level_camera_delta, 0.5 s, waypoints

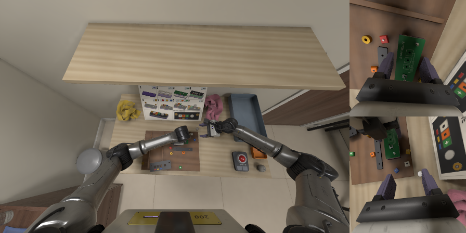R 180 733 187, -67 75 2, 3 0 100, 62. L 12 790 142, -18 98 1, 3 0 100, 62. Base. Head 0 69. Camera 832, 0 93 36, 100 0 0

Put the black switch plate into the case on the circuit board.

R500500500500500500500 L492462504501521495500 B500500500 E500500
